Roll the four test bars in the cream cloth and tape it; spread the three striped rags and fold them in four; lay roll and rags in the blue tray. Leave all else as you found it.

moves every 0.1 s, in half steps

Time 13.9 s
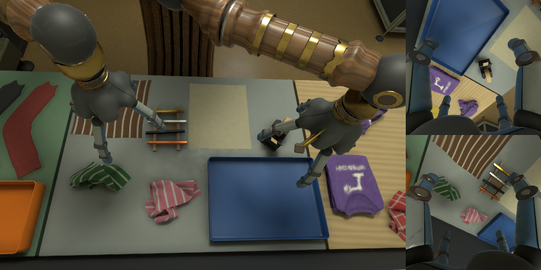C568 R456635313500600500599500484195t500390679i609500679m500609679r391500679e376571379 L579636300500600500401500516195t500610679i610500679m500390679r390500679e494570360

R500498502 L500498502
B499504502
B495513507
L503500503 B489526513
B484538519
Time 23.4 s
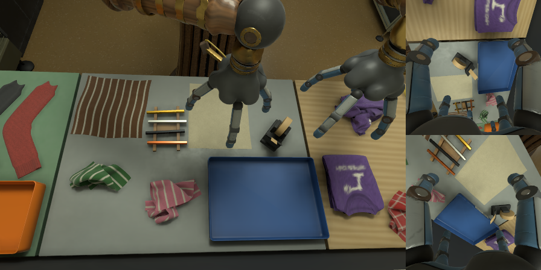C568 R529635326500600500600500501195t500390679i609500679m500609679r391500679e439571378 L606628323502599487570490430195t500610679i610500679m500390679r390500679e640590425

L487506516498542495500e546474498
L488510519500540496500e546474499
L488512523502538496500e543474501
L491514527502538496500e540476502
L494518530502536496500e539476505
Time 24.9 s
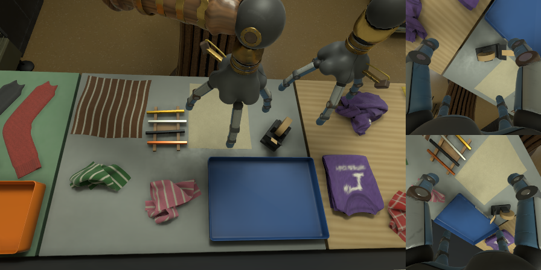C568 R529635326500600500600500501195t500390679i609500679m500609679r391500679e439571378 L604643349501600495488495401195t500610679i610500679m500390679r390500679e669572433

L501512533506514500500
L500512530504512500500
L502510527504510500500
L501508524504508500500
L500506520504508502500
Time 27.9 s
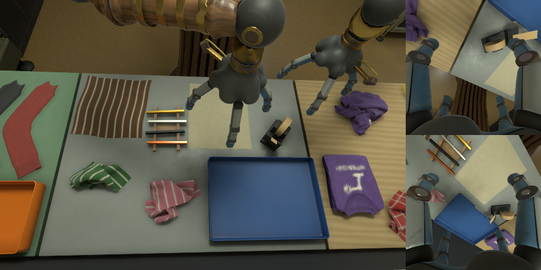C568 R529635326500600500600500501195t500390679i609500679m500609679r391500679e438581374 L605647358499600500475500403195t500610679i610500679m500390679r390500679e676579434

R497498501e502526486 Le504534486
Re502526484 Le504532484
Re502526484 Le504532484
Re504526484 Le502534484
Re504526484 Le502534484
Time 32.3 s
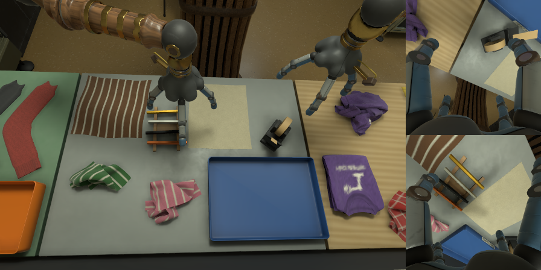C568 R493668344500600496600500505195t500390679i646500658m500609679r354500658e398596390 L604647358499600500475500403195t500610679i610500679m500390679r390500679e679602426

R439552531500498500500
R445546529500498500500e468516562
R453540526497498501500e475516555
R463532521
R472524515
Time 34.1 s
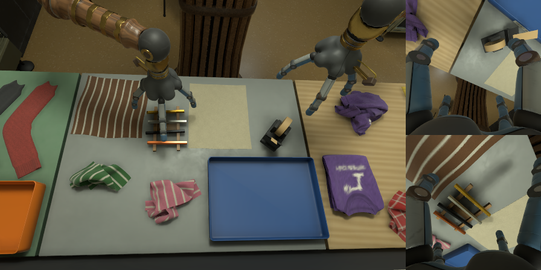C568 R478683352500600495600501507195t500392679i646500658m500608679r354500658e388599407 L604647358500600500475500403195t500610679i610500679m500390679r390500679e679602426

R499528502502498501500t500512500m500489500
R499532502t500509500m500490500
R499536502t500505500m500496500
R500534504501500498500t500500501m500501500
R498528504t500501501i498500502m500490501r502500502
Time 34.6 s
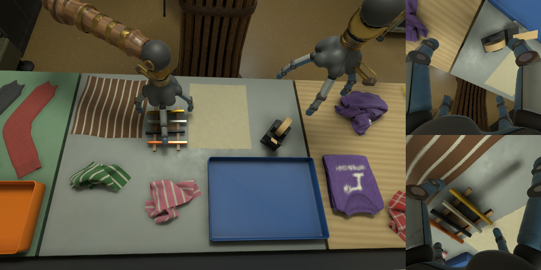C568 R478692352500600496600500508171t500405679i646500658m500596679r354500658e390602408 L604647358500600500475500403195t500610679i610500679m500390679r390500679e679603426

R498520504500500500500t500498499i501500500m500499499r499500500
R501510503t500500499m500499500
Rt500512500i497500502m500486501r503500502
Rt500502500i499500500m500501500r501500500
Ri503500498r497500498
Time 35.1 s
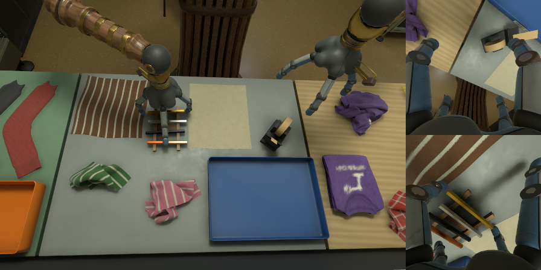C568 R478695353500600496600500508155t500411680i642500661m500586680r358500661e391603408 L604647358500600500475500403195t500610679i610500679m500390679r390500679e679603426

Rt500498499i505500495m500501498r495500495
Rt500504500m500498499
Rt500506500m500496500
Rt500506500m500495500
Rt500503500
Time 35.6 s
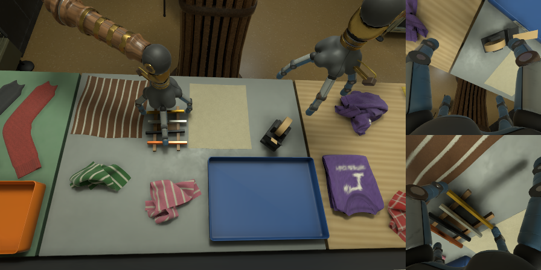C568 R478695353500600496600500508153t500413679i646500657m500586679r354500657e391603408 L604647358500600500475500403195t500610679i610500679m500390679r390500679e679603426

Rm500495500
Rt500502500m500495500
Rt500503500m500495500
Rt500504500m500501500
Rt500503500i499500501m500494500r501500501
Rt500507500i496500504m500487500r504500503
Rt500510500i493500506m500481500r507500506
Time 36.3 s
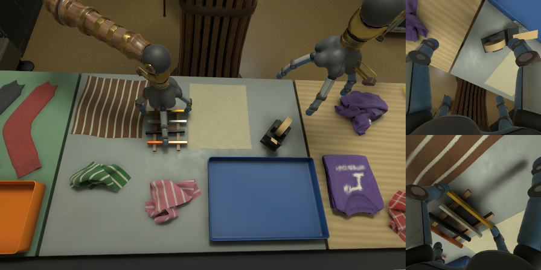C568 R478695353500600496600500508145t500416679i644500659m500581679r357500659e391603408 L604647358500600500475500403195t500610679i610500679m500390679r390500679e679603426

Ri492500506r508500506
Rt500513500i492500506m500481499r508500506
Ri492500506r508500506
Ri492500505r508500505
Ri492500505r508500505
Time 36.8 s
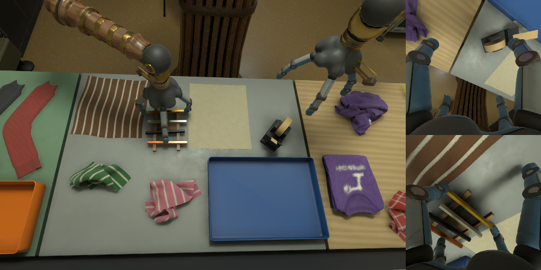C568 R478695353500600496600500508144t500416679i631500669m500580679r369500668e391603408 L604647358500600500475500403195t500610679i610500679m500390679r390500679e679603426

R499498502i492500505r508500505
R501488503i492500505r507500504
R503476503i492500505r507500504
R505474504i491500504r507500504
R510476506
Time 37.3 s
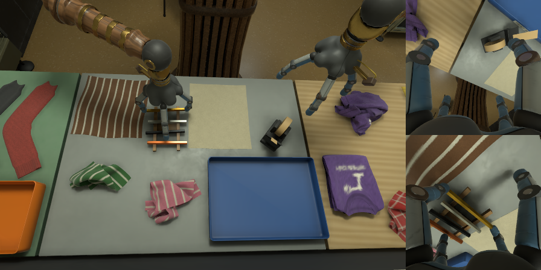C568 R479691353500600496600500508144t500416679i618500676m500580679r379500674e390602408 L604647358500600500475500403195t500610679i610500679m500390679r390500679e679603426

R518484508500502500500i496500502r506500503
R529494508
R545498512500502500500
R557498515500504500500
R569498516
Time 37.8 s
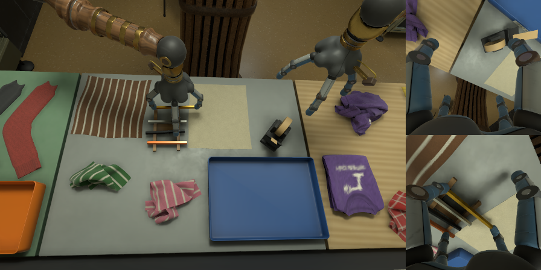C568 R490689356500600496600500505144t500416679i616500677m500580679r384500677e396606404 L604647358500600500475500403195t500610679i610500679m500390679r390500679e679602426

R579498518
R585498520500502500500
R587500521
R585500520
R583500519
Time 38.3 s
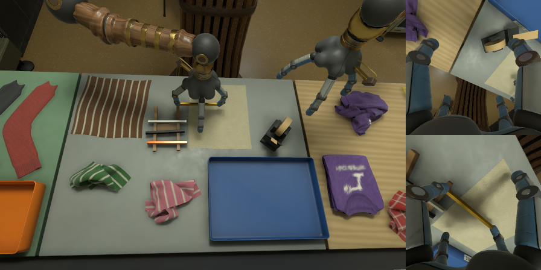C568 R513690360499600497600501504144t500416679i616500677m500580679r384500677e413615395 L604647358500600500475500403195t500610679i610500679m500390679r390500679e679602426

R576498516498502499500
R567498515
R554500511499502497500
R540500508499504497500
R527504507
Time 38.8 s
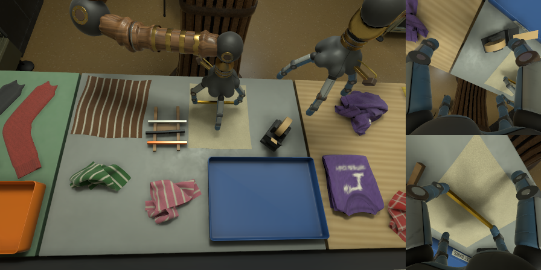C568 R529690363500600497600500501144t500416679i616500677m500580679r384500677e427621391 L605647358500600500475500403195t500610679i610500679m500390679r390500679e679602426

R519512506
R516518504
R512522503500500500500
R508522501
R506516502
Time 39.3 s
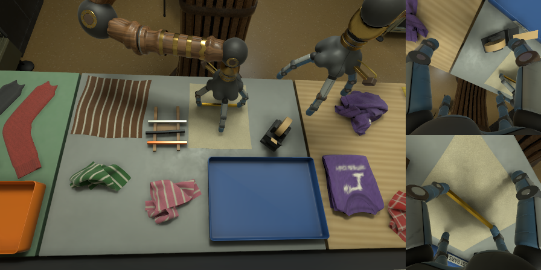C568 R533696363500600497600500501144t500416679i616500677m500580679r384500677e432623391 L604647358500600500475500403195t500610679i610500679m500390679r390500679e679603426

R501508503
hold
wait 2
Rt500506500m500491500
Rt500499500m500500501
Rm500501500
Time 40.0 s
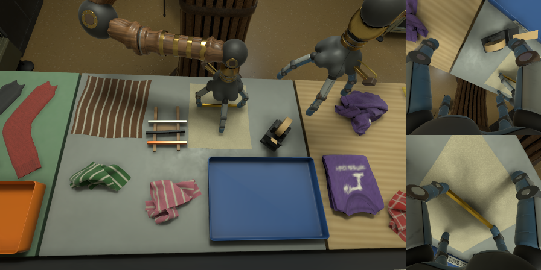C568 R533697364500600496600500501147t500415679i616500677m500582679r384500677e432624391 L604647358499600500475500403195t500610679i610500679m500390679r390500679e679603426

Rt500499500m500501500
Rt500498500m500502499
Rt500497501m500502500
Rt500490501i512500494m500511500r488500494
Rt500490500i517500491m500513500r483500491
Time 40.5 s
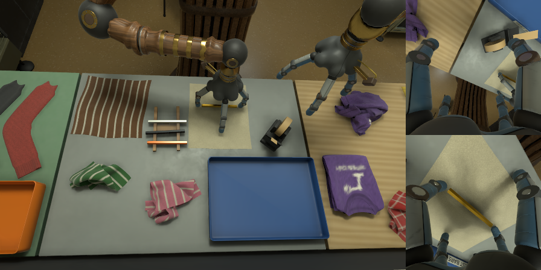C568 R533696364500600496600500501157t500409680i619500676m500586679r382500676e432624391 L604647358500600500475500403195t500610679i610500679m500390679r390500679e679603426

Ri520500487m500510500r483500490
Ri515500489r484500489
Rt500500499i513500490r487500491
Rt500502500i509500493r490500493
Rr495500495
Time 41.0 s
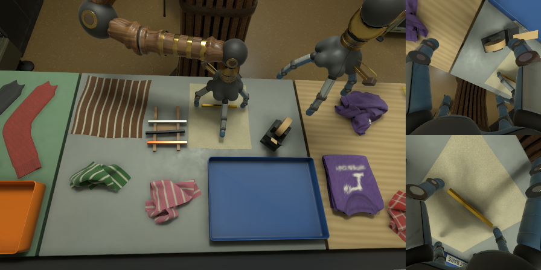C568 R533696364500600496600500501172t500404679i644500659m500596679r355500659e432624391 L604647358500600500475500403195t500610679i610500679m500390679r390500679e679603426

Rr498500498
Ri501500499r497500497
R497492501i501500499r497500497
R497478501r495500496
R496468500
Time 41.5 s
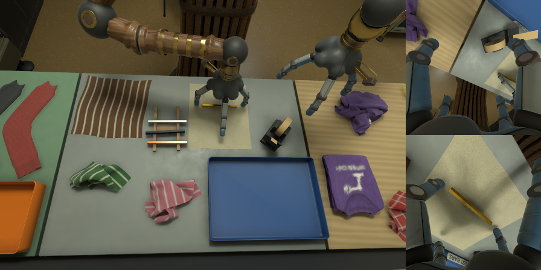C568 R533694364500600497600500501172t500404679i646500658m500596679r357500660e432623391 L604647358500600500475500403195t500610679i610500679m500390679r390500679e679603426

R494466500502500501500r496500497
R488474497r499500499
R479484493503500499500
R463492485
R446494480500498500500
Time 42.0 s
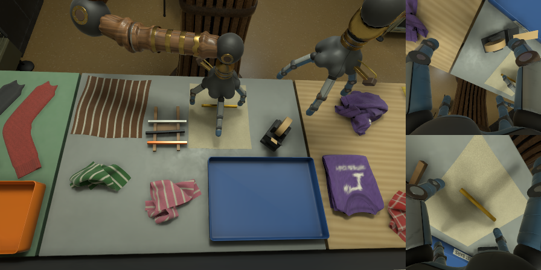C568 R527689361500600498600500501172t500404679i646500657m500596679r356500659e428621390 L605647358499600500475500403195t500610679i610500679m500390679r390500679e679603426

R433494474r498500498
R422496470502498501500
R412496466
R407496464r497500497
R407496464
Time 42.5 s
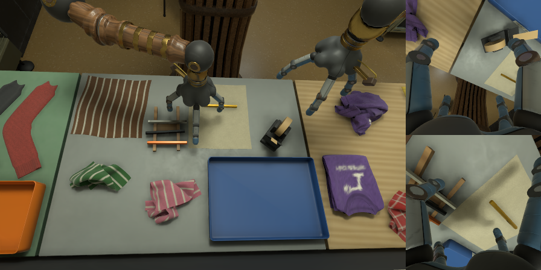C568 R504688352500600498600500503172t500404679i646500657m500596679r356500660e411613394 L604647358499600500475500403195t500610679i610500679m500390679r390500679e679603426

R411496465
R416498467502500501500
R425498471
R438498477
R455498483500498500500
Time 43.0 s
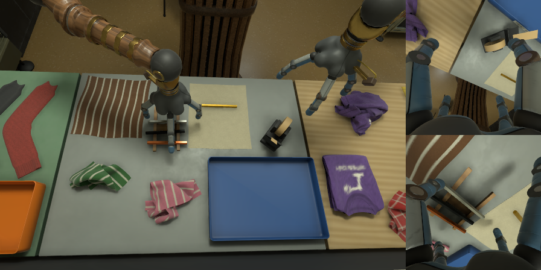C568 R485687343500600499600500503172t500404679i646500657m500596679r356500660e398606400 L604647358500600500475500403195t500610679i610500679m500390679r390500679e679603426

R472502490
R483508495
R488516497
R493524497500500500500
R494526498
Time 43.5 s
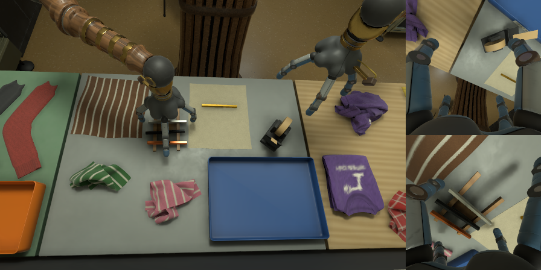C568 R481692342500600500600500504172t500404679i646500657m500596679r356500660e397605402 L604647358500600500475500403195t500610679i610500679m500390679r390500679e679603426

R496524500
R497516501
hold
hold
hold
Rt500505500m500495500r498500498
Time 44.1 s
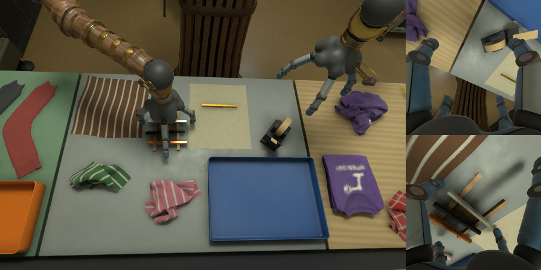C568 R480695341500600500600500504171t500405679i646500657m500596679r356500660e397606402 L604647358500600500475500403195t500610679i610500679m500390679r390500679e679602426

Rt500511500m500489500
Rt500511500m500488500
Rt500508500m500488500r497500497
Rt500504500m500495500
Rt500501500m500501500
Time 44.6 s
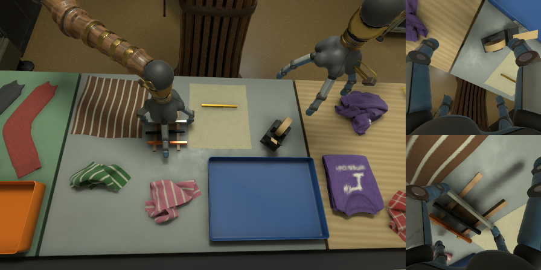C568 R480695341500600500600500504147t500416679i646500657m500583679r358500661e397606402 L604647358500600500475500403195t500610679i610500679m500390679r390500679e679603426

Rt500496500i499500501m500494500r497500497
Rt500501501i493500506m500487501r501500500
Rt500505501m500482500r505500504
Rt500508501i492500506m500486500r506500505
Rt500514500i492500506m500483499r505500504
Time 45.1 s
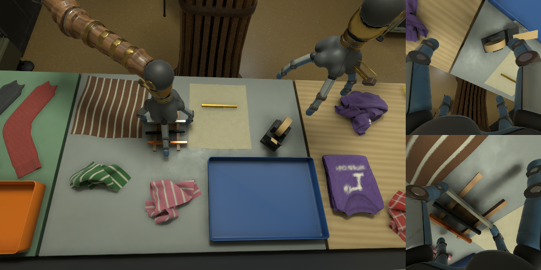C568 R480695341500600500600500504145t500414679i639500663m500578679r365500667e397606402 L604647358500600500475500403195t500610679i610500679m500390679r390500679e679603426

Ri492500506r504500503
Ri492500505m500483499
Rt500512500i492500505r503500502
Ri492500505m500482499
Ri492500505
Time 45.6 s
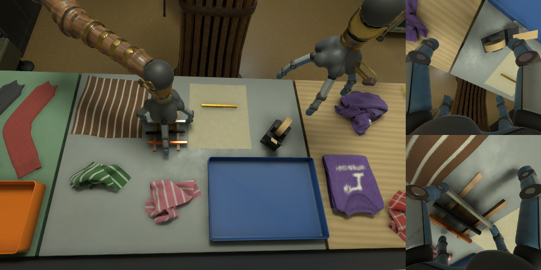C568 R480695341500600500600500504144t500415679i626500672m500579679r371500671e397606402 L604647358500600500475500403195t500610679i610500679m500390679r390500679e679603426

Ri491500505r501500500
R501492503
R503482503r503500501
R505474504i497500501r506500503
R508474506r507500504
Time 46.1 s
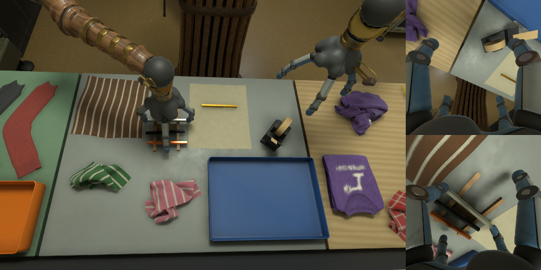C568 R481692342500600500600500504144t500415679i618500676m500579679r374500672e397606402 L604647358500600500475500403195t500610679i610500679m500390679r390500679e679603426

R514480508500502500500i498500501r507500504
R522490514
R535496521
R548498531
R560498538
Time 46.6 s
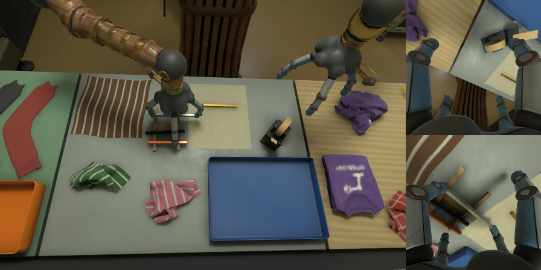C568 R490689347500600500600500503144t500414679i616500677m500579679r381500676e400608400 L604647358500600500475500403195t500610679i610500679m500390679r390500679e679602426

R569498544500502500500
R576498547
R580500548
R581498549
R580498548
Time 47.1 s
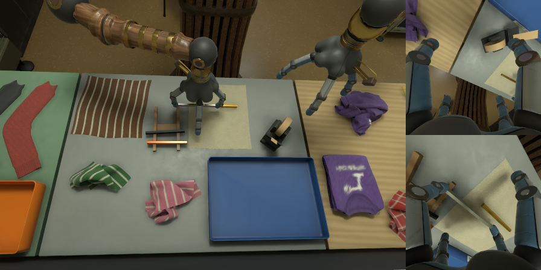C568 R510689358500600500600500502144t500414679i616500677m500579679r381500676e413616396 L604647358500600500475500403195t500610679i610500679m500390679r390500679e679602426

R575498544
R569498537
R558498528
R545500521501502498500
R533502514
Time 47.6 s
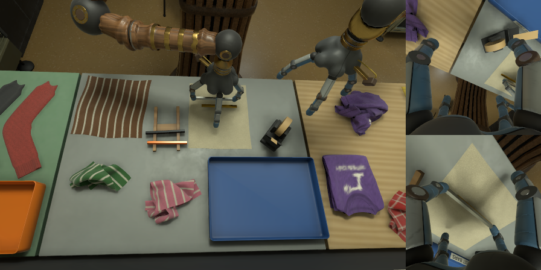C568 R528690367500600500600500501144t500414679i616500677m500579679r381500676e427622393 L605647358500600500475500403195t500610679i610500679m500390679r390500679e679602426

R525508508
R519514501
R517522501
R513524501
R508522501
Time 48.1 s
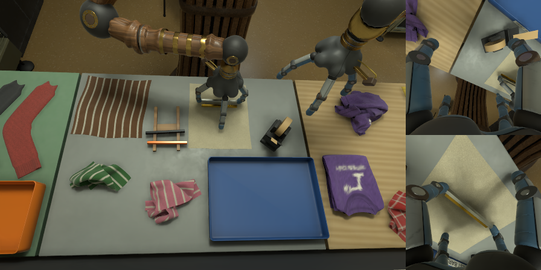C568 R533695367500600501600500501144t500414679i616500677m500579679r381500676e432625393 L605647358500600500475500403195t500610679i610500679m500390679r390500679e679603426

R504514502
hold
hold
hold
hold
R499502502
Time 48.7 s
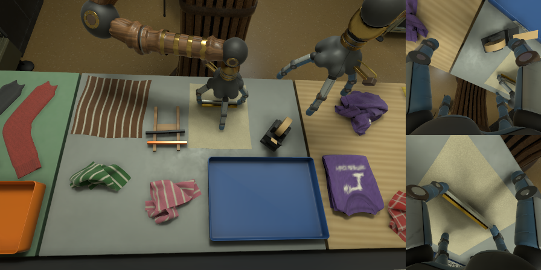C568 R534696367500600500600500501144t500414679i616500677m500579679r381500676e433625393 L604647358500600500475500403195t500610679i610500679m500390679r390500679e679603426

R499504502
hold
hold
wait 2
Rt500511500i503500498m500484499r498500499
Rt500503501i514500492m500497501r488500493
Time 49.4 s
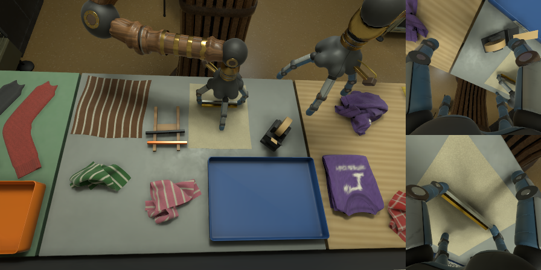C568 R534697367500600500600500501145t500414679i617500676m500578679r380500676e433626393 L604647358500600500475500403195t500610679i610500679m500390679r390500679e679603426

Rt500494500i520500489m500511500r483500490
Rt500492500i522500486m500516500r478500484
Rt500491499i516500488m500517499r483500487
Rt500496500i506500494m500510499r490500492
Rt500499500i505500496m500503500r495500496
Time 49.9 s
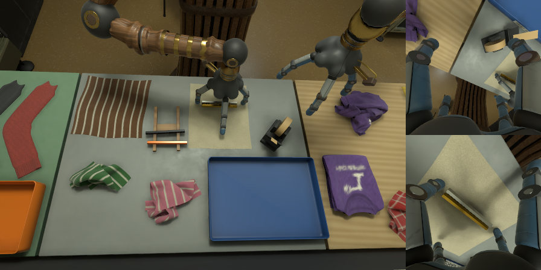C568 R534697367500600500600500501172t500405679i639500664m500596679r355500658e433626393 L604647358500600500475500403195t500610679i610500679m500390679r390500679e679603426

Ri503500497m500499500
Ri505500496
Ri505500495
hold
R497492501
